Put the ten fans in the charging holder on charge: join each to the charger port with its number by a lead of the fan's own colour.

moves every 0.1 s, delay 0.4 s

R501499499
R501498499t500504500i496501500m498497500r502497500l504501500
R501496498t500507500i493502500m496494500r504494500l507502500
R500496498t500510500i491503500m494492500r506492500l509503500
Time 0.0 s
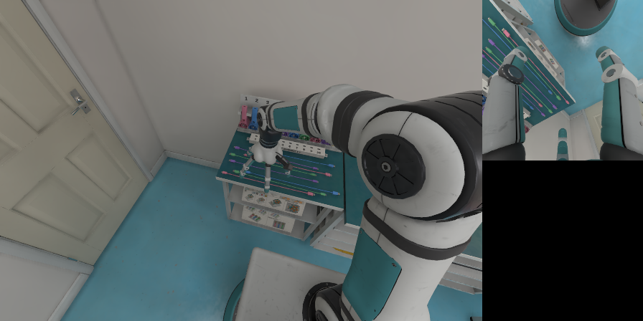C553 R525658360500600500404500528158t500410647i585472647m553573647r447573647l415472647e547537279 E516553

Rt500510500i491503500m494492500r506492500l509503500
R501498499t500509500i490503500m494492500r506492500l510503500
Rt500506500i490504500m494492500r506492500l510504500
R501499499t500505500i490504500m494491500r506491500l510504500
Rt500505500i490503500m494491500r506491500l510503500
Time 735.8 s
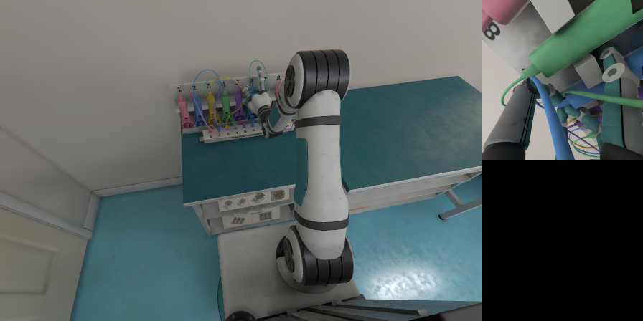C556 R515644447470496595405503470011t500487632i590471645m504512632r491511634l411471645e538559335 E490556

hold
R501503497
R501498497m496489491l499500500
R501497497t500508492i506498497m499493494r506493492l493498497
R501497498t500497498i513496492m505501499r499501497l487496492
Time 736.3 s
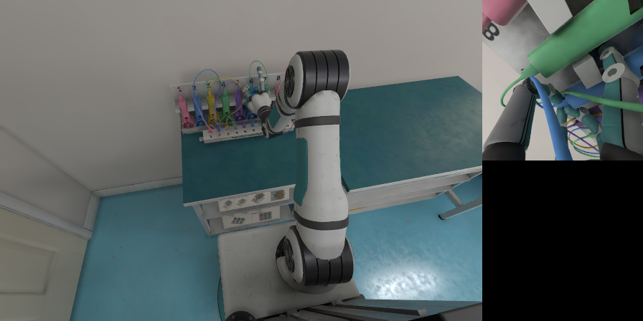C556 R515644447470496595405502470011t500487632i590471645m504512632r490511634l411471645e538559336 E490556

Rt500489500i518494489m509507500r495507499l481494487
R501497499t500488502i516495489m510508502r493509501l484495488
R502498497i511496491m509508503l488496491
R502497495t500497501i506498494m507506502r497504501
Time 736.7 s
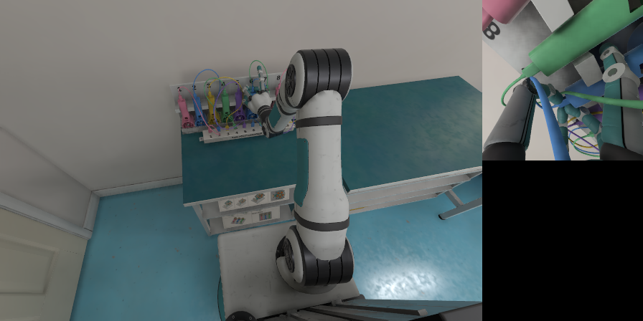C556 R515643446470497595405502470011t500487632i592470644m505512632r492512633l407470644e538558334 E490556

R502492491l497499497
R503486487i504499496m502501500
R504479480i504499496m498498500
R503472474r501499500
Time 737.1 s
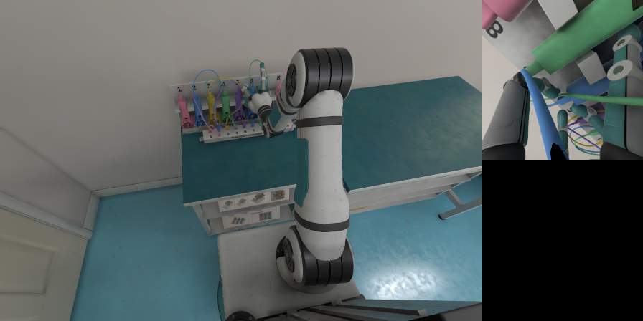C556 R515643445470497595405502470033t500475633i610464632m514520633r486520633l389464631e538557333 E490556

R502466468
R502462465t500498500m500501500r499501500
R503459461t500495500m503504500r497505500
R504458460t500499500m500501500r499501500
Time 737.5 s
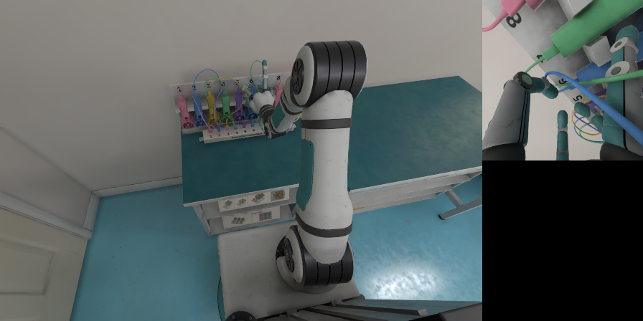C556 R516636438470497595405502470035t500475633i609465633m516521633r485520633l388464629e539552328 E490556

R503457468t500497500m502503500r498503500
R502456479t500495501m503504501r497504501
R501461486t500491505m505507505r495507505
R501470489t500490509m506509509r495507508
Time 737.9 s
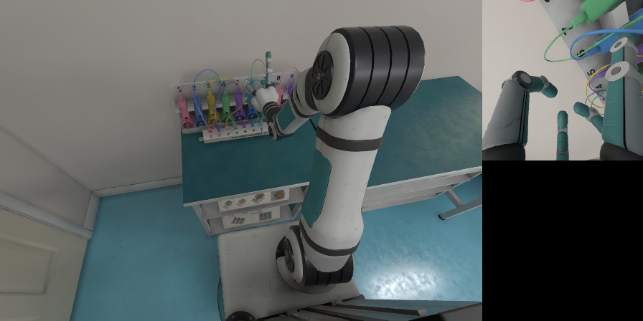C556 R517619423470497595405502470039t500472633i609465633m516522633r484522633l387463629e540539308 E490556

R501483493t500490511m506508511r493510512
Rt500492508m504505507
Rm503504505r496505505
hold
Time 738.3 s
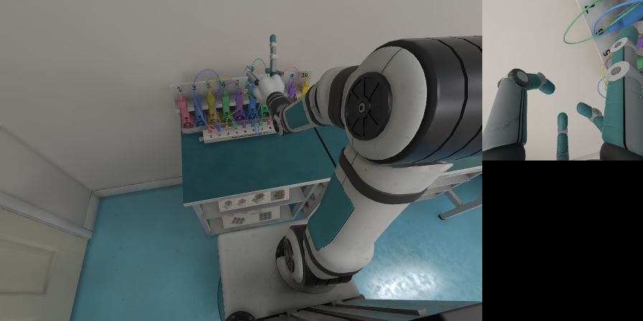C556 R518602414470497595405503470051t500466636i609465633m520527636r480527636l387463629e542531285 E490556

hold
hold
Rt500499500
hold
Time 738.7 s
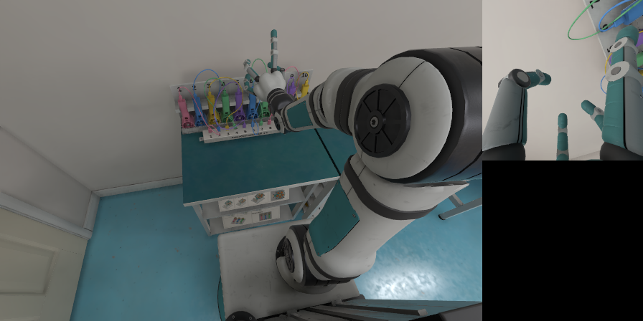C556 R518599413470497595405502470071t500456646i609465633m526535646r474536646l387463629e542530280 E490556

hold
hold
hold
hold
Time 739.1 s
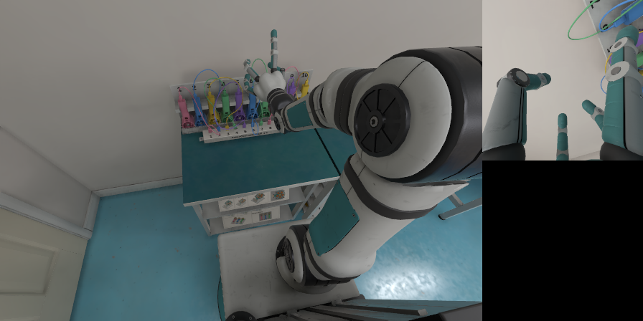C556 R518599413470497595405503470073t500456646i609465633m526536647r474536646l387463629e542530280 E490556

hold
hold
hold
hold
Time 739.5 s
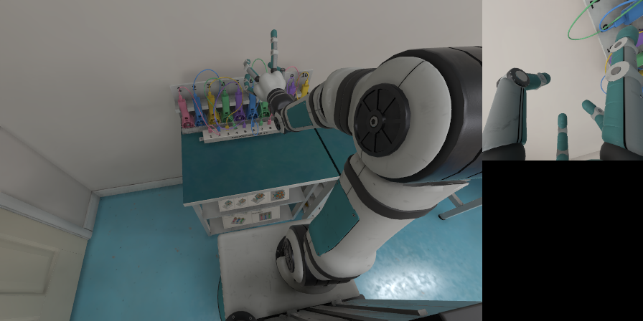C556 R518599413470497595405503470073t500455646i609465633m526536647r474536646l387463629e542530280 E490556

hold
hold
hold
hold
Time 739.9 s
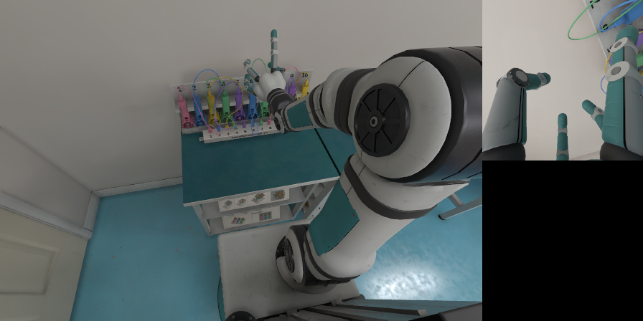C556 R518599413470497595405503470073t500455646i609465633m526536647r474536646l387463629e542530280 E490556

done
